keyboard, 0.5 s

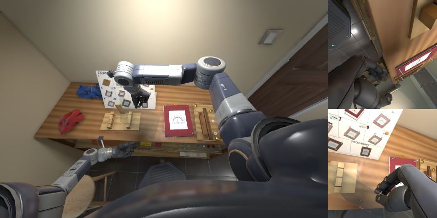R -147 502 344, -22 91 -36, 44 42 79, 0, tips 15 41 124, 24 52 126, 6 53 125, -10 43 56, -22 42 51. L -184 698 186, 91 -30 29, -28 -96 -9, 31, tips 15 -24 125, 24 -70 126, 7 -70 126, -10 -40 66, -21 -39 59. Base. Head -13 57. Camera 1576, 0 84 54, 100 0 0

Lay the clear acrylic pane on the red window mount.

R> d94 f4 w23 k9 e12 j7
